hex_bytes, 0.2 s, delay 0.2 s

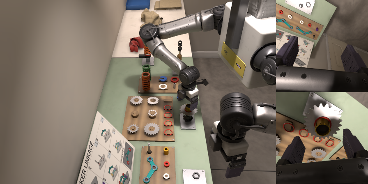R 199 899 970, 0 100 0, 56 0 -83, 83. L 203 607 424, 0 100 0, 19 0 -98, 94. Base. Camera 1040, -4 64 77, 100 6 0

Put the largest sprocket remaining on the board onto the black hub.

5DB76783880180484B000800800800800800800000800800800
